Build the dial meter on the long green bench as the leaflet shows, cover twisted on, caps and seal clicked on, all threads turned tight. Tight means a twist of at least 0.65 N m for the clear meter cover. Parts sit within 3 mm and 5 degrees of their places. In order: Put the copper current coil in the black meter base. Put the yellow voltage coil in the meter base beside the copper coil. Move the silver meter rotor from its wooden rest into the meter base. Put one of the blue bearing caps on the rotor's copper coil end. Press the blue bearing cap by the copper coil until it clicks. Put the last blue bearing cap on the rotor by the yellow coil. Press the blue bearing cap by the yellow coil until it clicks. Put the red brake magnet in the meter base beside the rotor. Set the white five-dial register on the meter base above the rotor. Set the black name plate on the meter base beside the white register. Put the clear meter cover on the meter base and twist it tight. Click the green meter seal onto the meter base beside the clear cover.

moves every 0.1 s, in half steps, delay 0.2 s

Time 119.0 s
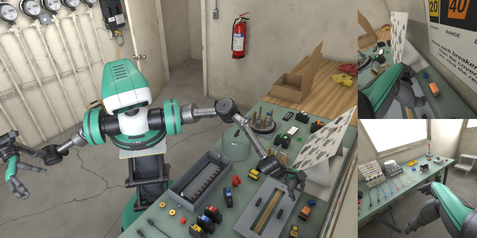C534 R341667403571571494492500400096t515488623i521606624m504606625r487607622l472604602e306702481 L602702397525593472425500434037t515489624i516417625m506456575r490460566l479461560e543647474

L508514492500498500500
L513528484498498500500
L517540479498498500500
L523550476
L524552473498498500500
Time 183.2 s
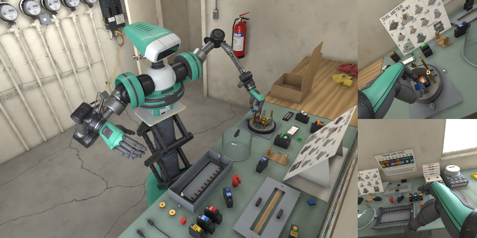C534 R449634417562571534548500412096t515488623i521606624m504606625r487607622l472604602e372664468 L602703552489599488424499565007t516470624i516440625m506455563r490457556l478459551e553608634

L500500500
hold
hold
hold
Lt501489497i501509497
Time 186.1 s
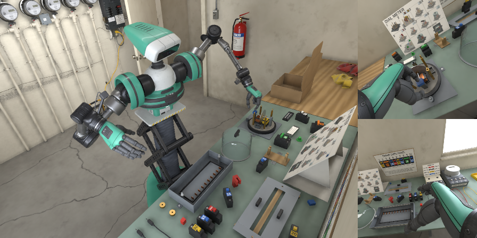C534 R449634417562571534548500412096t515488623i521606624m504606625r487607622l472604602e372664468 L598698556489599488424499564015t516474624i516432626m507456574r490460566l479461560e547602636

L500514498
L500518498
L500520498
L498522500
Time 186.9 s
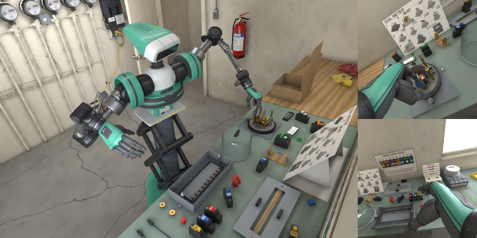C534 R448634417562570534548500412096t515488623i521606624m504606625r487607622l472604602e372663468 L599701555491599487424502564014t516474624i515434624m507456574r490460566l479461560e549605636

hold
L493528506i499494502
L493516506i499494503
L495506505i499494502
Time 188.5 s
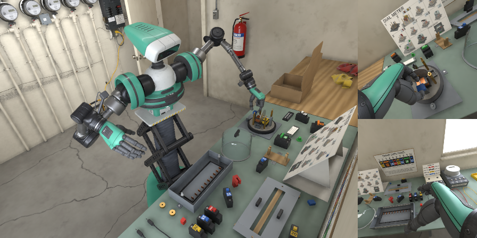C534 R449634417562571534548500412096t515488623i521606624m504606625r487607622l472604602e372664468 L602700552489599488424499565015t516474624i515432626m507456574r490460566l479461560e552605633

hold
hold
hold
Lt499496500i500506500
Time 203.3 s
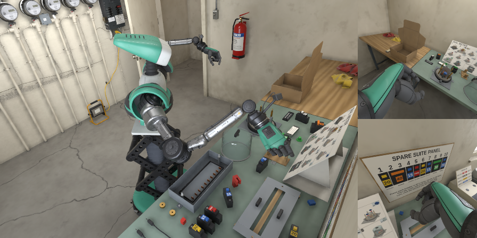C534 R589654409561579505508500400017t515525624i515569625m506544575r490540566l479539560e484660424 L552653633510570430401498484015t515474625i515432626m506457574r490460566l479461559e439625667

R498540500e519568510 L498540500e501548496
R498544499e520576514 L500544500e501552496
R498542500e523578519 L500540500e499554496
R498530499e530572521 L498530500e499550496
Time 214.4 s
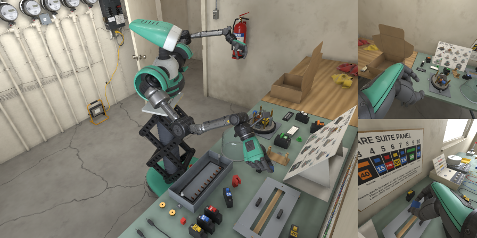C534 R570668405559579483472500404007t517532625i515562626m507545565r490542558l479541553e490672483 L598643630483570431402498522015t515474625i515432626m506457574r490460566l479461559e501621703

B522567421
B521563425
B518559430
B516554437
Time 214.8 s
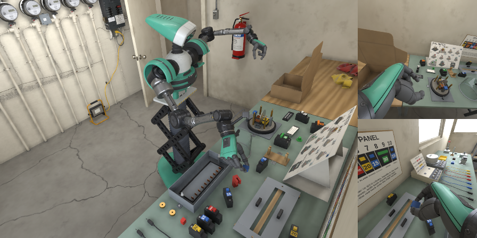C534 R547668408554579470451500413007t517532625i515562626m507545565r490542558l479541553e486672501 L624643621468570436410498543015t515474625i515432626m506457574r490460566l479461559e547621713

B514548445
B511540454
B508531464
B506522474
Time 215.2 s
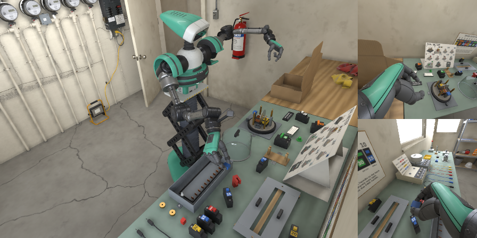C534 R530668413547579461437500422007t517532625i515562626m507545565r490542558l479541553e486672516 L643643609457570443419498558015t515474625i515432626m506457574r490460566l479461559e584621714

B504512485
hold
hold
hold
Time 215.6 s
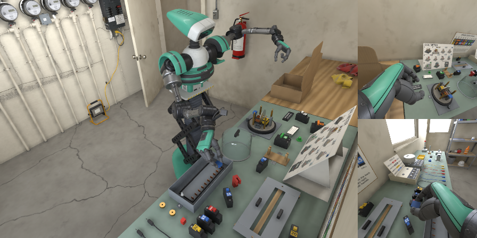C534 R524668415545579458432500427007t517532625i515562626m507545565r490542558l479541553e487672522 L650643604454570446423498563015t515474625i515432626m506457574r490460566l479461559e601621712

hold
hold
hold
hold
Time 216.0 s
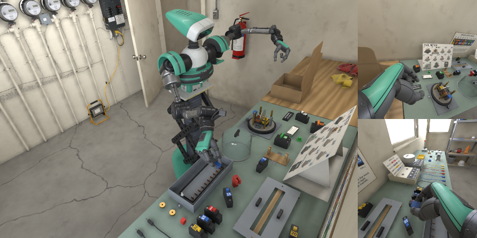C534 R523668415545579458432500427007t517532625i515562626m507545565r490542558l479541553e487672522 L649643603454570446422498563015t515474625i515432626m506457574r490460566l479461559e600621712

hold
hold
hold
R509500510500496500500
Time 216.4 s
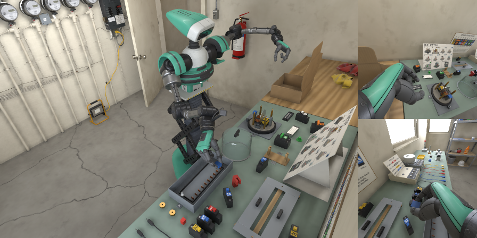C534 R523668415545579458432500427007t517532625i515562626m507545565r490542558l479541553e487672522 L649643603454570446422498563015t515474625i515432626m506457574r490460566l479461559e601621712

R520500524500490500500
R538502544500484500500
R551504561500476500500
R565504578500470500500
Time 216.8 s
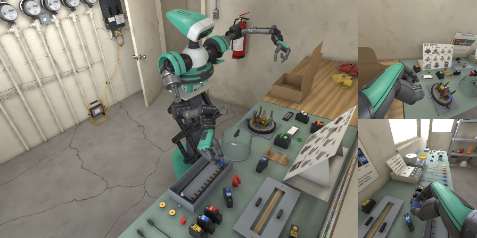C534 R526668418547579460435500424007t517532625i515562626m507545565r490542558l479541553e487674523 L649643603454570446422498563015t515474625i515432626m506457574r490460566l479461559e601621712

R576502588500466500500t501509497i501491497r500500499
R582500595502464500500t501510497i501490497m500500499l500501499
R584498596502462500500t502512496i502489496r500501498e505526528
R582496597502464500500t501513496i502487496l500501499
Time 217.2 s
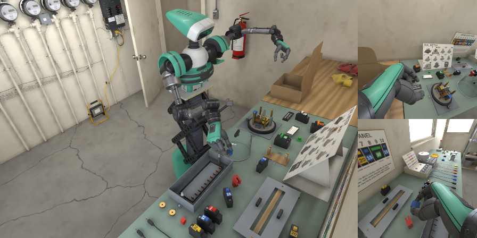C534 R541669434554579470453499412007t517532625i515562625m507545565r490542558l479541553e488681529 L649643603454570446422498563015t515474625i515432626m506457574r490460566l479461559e601621712

R582496595500464500500t501514496i502486496m500500499
R582494595501464498500t500514495i502485495l500500499
R582494597501464498500e502508510
R582494597500464500500e496502501
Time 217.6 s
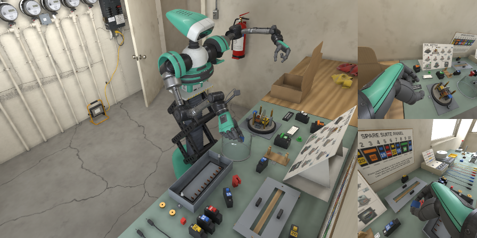C534 R558669454559579484476499403006t518532625i515562625m507545563r490543556l478542551e490686535 L649643603454570446422498563015t515474625i515432626m506457574r490460566l479461559e601621712

R582496595500464500500t500513496i502487496e502500500
R582496597501462498500t500515495i502486495e506496499
R582498597501462498500e510496498
R582500597500462500500e512492497
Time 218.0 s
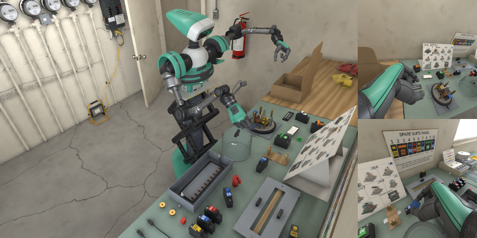C534 R575668474561579500501499400006t518532624i515562625m507545563r490543556l478542551e491687537 L649643603454570446422498563015t515474625i515432626m506457574r490460566l479461559e601621712

R582504597500462500500t500515496e513490493
R582508597502460500500e518490498
R580516595501460498500e515486492
R580522595501458498500e517486494
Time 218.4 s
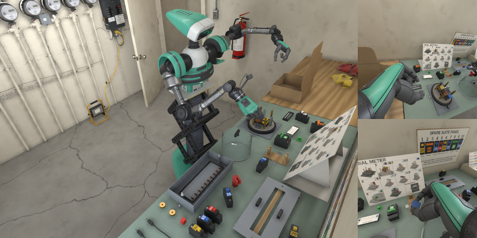C534 R592669495559579516527499404006t517532624i515562625m507545563r490543556l478542551e493686536 L649643604454570446422498563015t515474625i515432626m506457574r490460566l479461559e601621712

R575528594500458498500e514482488
R572538591500458500500e519486493
R567546584500460500500e516482492
R561554577502464500500e514482490
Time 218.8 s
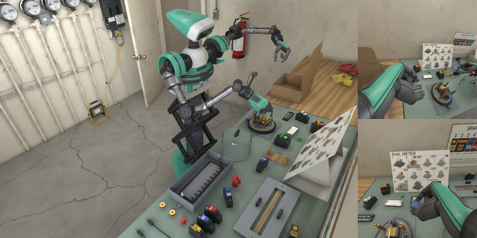C534 R607674515552579532554499416006t517532625i515562625m507545563r490543556l478542551e497683535 L649643603454570446422498563015t515474625i515432626m506457574r490460566l479461559e601621712

R552554565501470498500e512484491
R537554548500478498500e510496499
R525548533500486498500e504498501
R513536517500492500500e499496496
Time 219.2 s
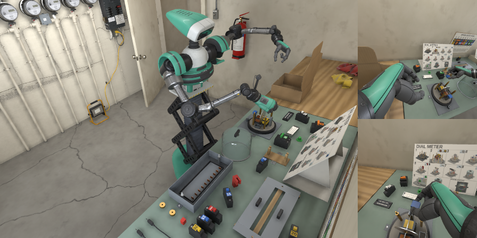C534 R619685530542579544572500431006t517532625i515562625m507545563r490543556l478542551e500679533 L649643604454570446422498563015t515474625i515432626m506457574r490460566l479461559e601621712

R506522507t501513496i502487496e496494493
R500510502t500509498i501491498e497496495
R500502500t500507498i501493498
Rm500500501r499500501l501500501
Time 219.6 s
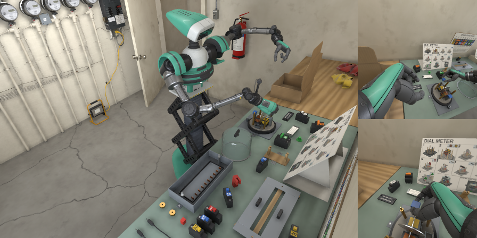C534 R621692534540579546575500434006t517532625i515562625m507545563r490543556l478542551e501679533 L649643603454570446422498563015t515474625i515432626m506457574r490460566l479461559e601621712

Rt500507498m500500502
Rr500499501
hold
hold
R500502500
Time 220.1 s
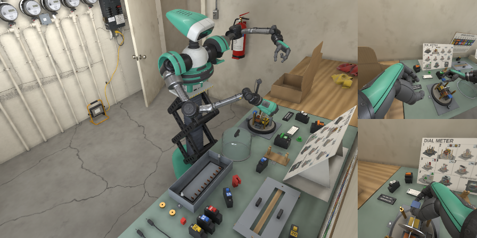C534 R621692534540579546575500434007t517532625i515562625m507545565r490542557l479542552e501678532 L649643603454570446422498563015t515474625i515432626m506457574r490460566l479461559e601621712

R500504498500500498500
R500510498
R500514498
R500518498
R500520498
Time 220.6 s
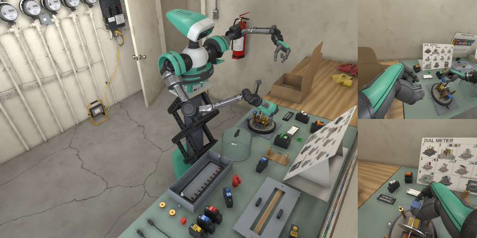C534 R621693533541579546575499434007t517532625i515562625m507545565r490542557l479541552e500679533 L649643603454570446422498563015t515474625i515432626m506457574r490460566l479461559e601621712

R500518500
R500512500
R500506500
hold
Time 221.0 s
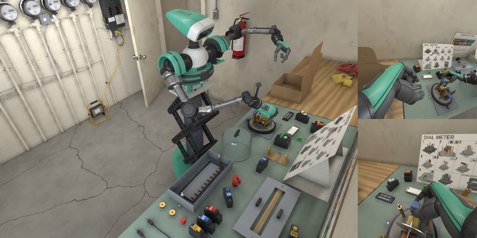C534 R621697533541579546575499434007t517532625i515562625m507545565r490542557l479541552e500680533 L649643603454570446422498563015t515474625i515432626m506457574r490460566l479461559e601621712

hold
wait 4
R500500500501498498500
R500502500
R498506500
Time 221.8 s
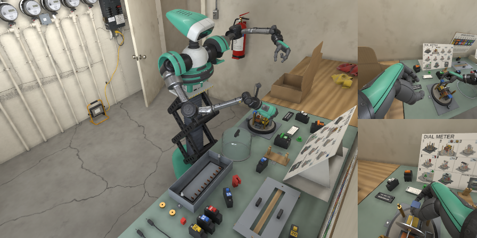C534 R621697533541579546575499434007t517532625i515562625m507545565r490542557l479541552e500680534 L649643603454570446422498563015t515474625i515432626m506457574r490460566l479461559e601621712

R498508500
R500512500
R500514500
R500512500
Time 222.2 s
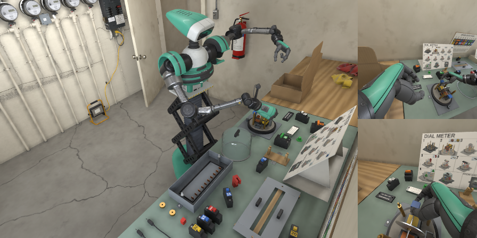C534 R621699533541578547576499435007t517532625i515562625m507545565r490542557l479541552e499681534 L649643603454570446422498563015t515474625i515432626m506457574r490460566l479461559e601621712

R500510500
hold
hold
hold
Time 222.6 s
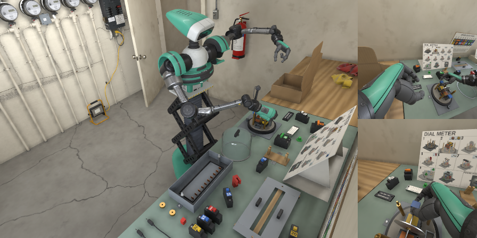C534 R621701533541578547576499435007t517532625i515562625m507545565r490542557l479541552e499682534 L649643603454570446422498563015t515474625i515432626m506457574r490460566l479461559e601621712

hold
hold
Rt500504499i501496499
Rt500501500i500499500
Rt500499500i500501500
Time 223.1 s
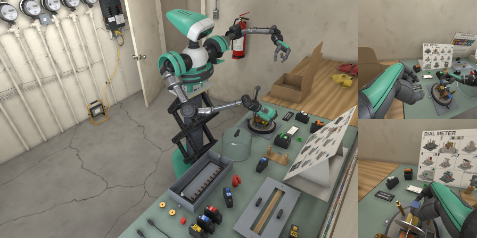C534 R621701533541578547576499435007t517532625i515562625m507545565r490542557l479541552e499682534 L649643603454570446422498563015t515474625i515432626m506457574r490460566l479461559e601621712

Rt500498500i500502500
Rt500498500i500502500
Rt500497500i500503500
Rt499496500i499503500m500500502r500499502l500499501
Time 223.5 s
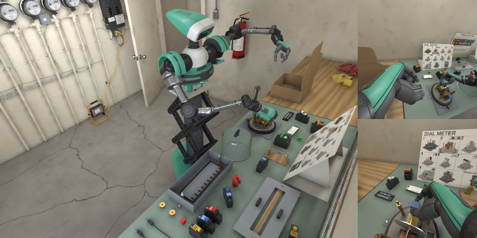C534 R621701533541578547576499435010t517530625i515564626m507545565r490542557l479541552e499682534 L649643603454570446422498563015t515474625i515432626m506457574r490460566l479461559e601621712

Rr500497504l500499503
Rt499499500m500498505r500499506l500499503
Rm499499504l501498504
Rt499500500r500501503l501498503
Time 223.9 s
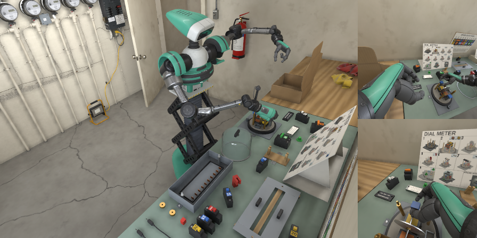C534 R621701533541578547576499435015t517526625i515567626m507545566r490541559l478541553e499682534 L649643603454570446422498563015t515474625i515432626m506457574r490460566l479461559e601621712

Rm500500502r500500502l501499503
R500496500m500500502r500500502l500500502
R500486500m500500502
R500478500m500500502r500500501l500500501
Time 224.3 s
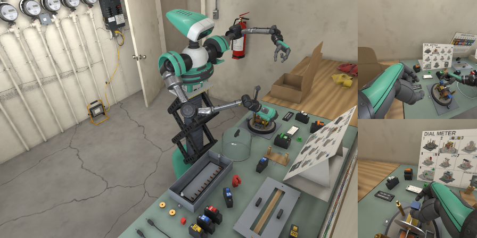C534 R621701533541578547576499435015t516526625i515568626m506543570r490541565l479539558e499682534 L649643603454570446422498563015t515474625i515432626m506457574r490460566l479461559e601621712

R500478500m500500502l500500501
R503484495m500500502
R512490489
R516496483m500501501
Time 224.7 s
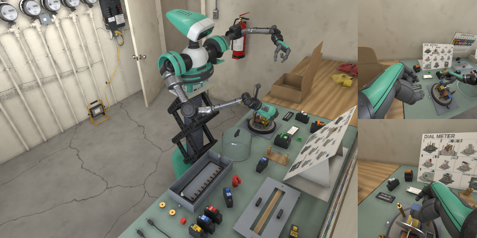C534 R621698533541578547576499435015t516526625i515568626m506543573r490541566l479539559e499681534 L649643604454570446422498563015t515474625i515432626m506457574r490460566l479461559e601621712

R520500482
R515500484
R508500492
hold
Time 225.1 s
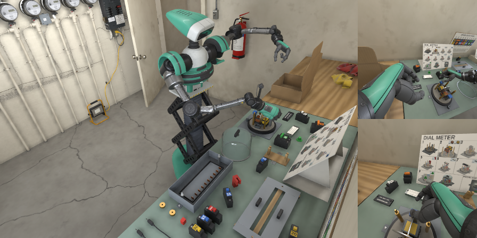C534 R625697530541578547576499435015t516526625i515568626m507544574r490541566l479539559e503679534 L649643603454570446422498563015t515474625i515432626m506457574r490460566l479461559e601621712

hold
hold
R498508500
R498516500
R499518502
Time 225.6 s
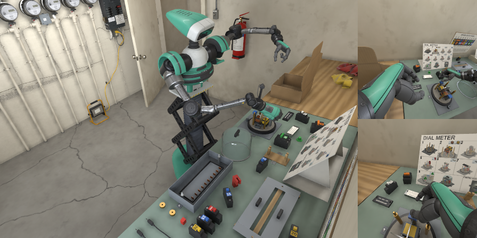C534 R625697529541578547576499435015t516526625i515568626m507544574r490541566l479539559e504678534 L649643604454570446422498563015t515474625i515432626m506457574r490460566l479461559e601621712

R501518504t499500499
R503524505t498500499
R506528507t496500500
R505532505499500502500
